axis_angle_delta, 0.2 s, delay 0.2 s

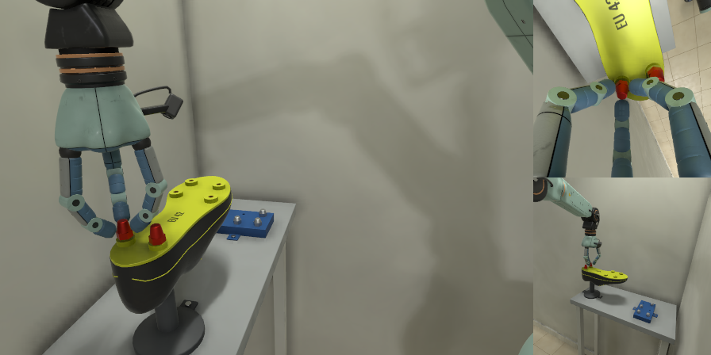R 545 -17 191, 0 0 -100, -45 89 0, 19, tips 0 -17 147, 15 9 147, -15 8 147. Base. Camera 349 329 368, 8 -94 -34, -100 -7 -3

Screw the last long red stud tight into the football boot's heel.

position: 0.0 0.0 0.0; rotation: 0.00 0.00 1.00 47.7; gripper: 0.0; thumb: 0.0 0.7 0.0; index: -0.7 -0.4 0.0; middle: 0.6 -0.4 0.0
